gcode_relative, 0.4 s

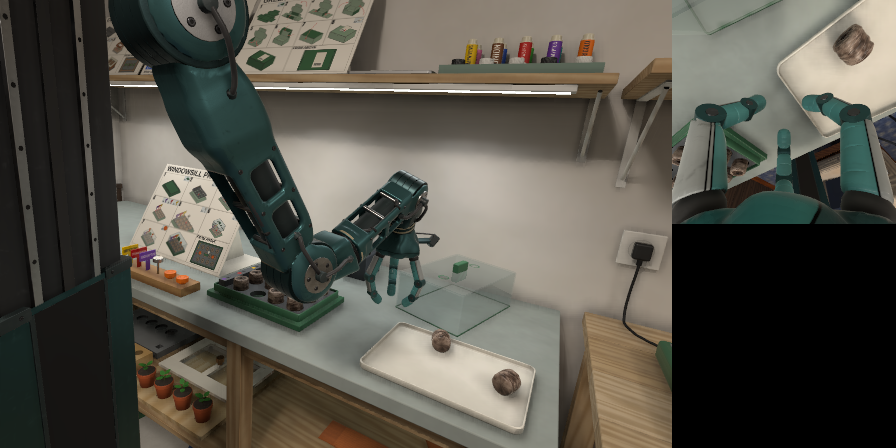R 345 379 86, 0 -5 -100, -1 -100 5, 49, tips 0 -33 153, 29 17 152, -29 17 153. Base. Camera 289 -395 421, -9 97 -24, 99 11 7

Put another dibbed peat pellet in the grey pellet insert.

G91 G1 X81.5 Y-27.7 Z-3.0 A2.1 B0.1 C-3.3 S49.5
